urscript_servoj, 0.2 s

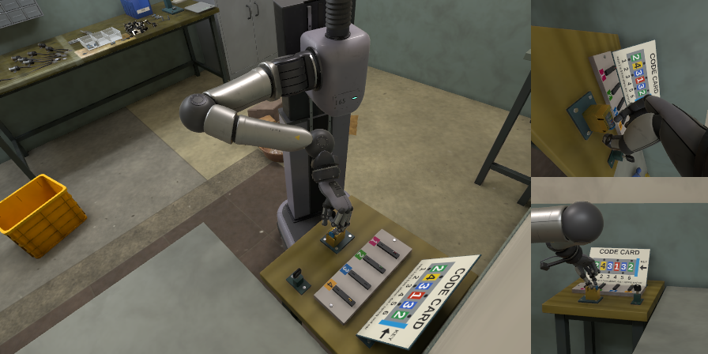R joints 110 72 55 140 -146 -68 51, 434 -193 60, 20 -39 -90, 92 39 3, 14, tips 13 21 104, 13 58 105, 5 36 62, -8 34 55. Torso joints 706. Base. Camera 847 -413 695, -70 13 -70, 29 95 -11
servoj([1.9131, 1.2613, 0.9668, 2.4392, -2.5533, -1.1845, 0.8947])
rq_move(211)
set_thumb([0.013, 0.021, 0.104])
set_index([0.013, 0.058, 0.105])
set_middle([0.005, 0.036, 0.062])
set_ring([-0.008, 0.034, 0.055])
set_torso([0.706])
set_base([0.000, 0.000, 0.0000])

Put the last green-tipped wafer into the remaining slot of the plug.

servoj([1.9263, 1.2485, 0.9774, 2.4327, -2.5274, -1.1902, 0.8896])
set_index([0.013, 0.057, 0.105])
set_ring([-0.008, 0.034, 0.054])
